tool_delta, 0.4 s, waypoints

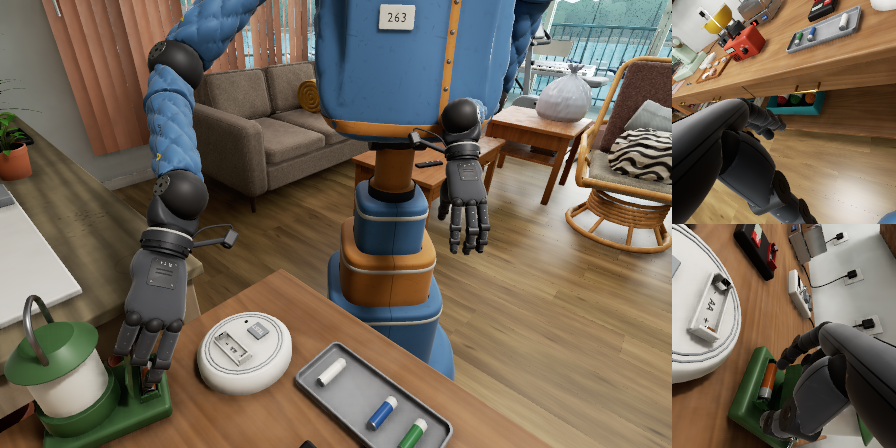R -244 402 318, -43 86 -27, 38 -10 -92, 33, tips 17 12 123, 27 80 125, 6 44 74, -13 40 66. L 235 382 613, 0 100 0, -5 0 100, 96, tips 17 13 122, 29 -106 123, 6 -107 125, -18 -107 121. Camera 456, 1 52 85, 100 -2 0

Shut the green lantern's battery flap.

R487502471498474498506t499495500i500505500m500500500r500500500 L500500500500500500500
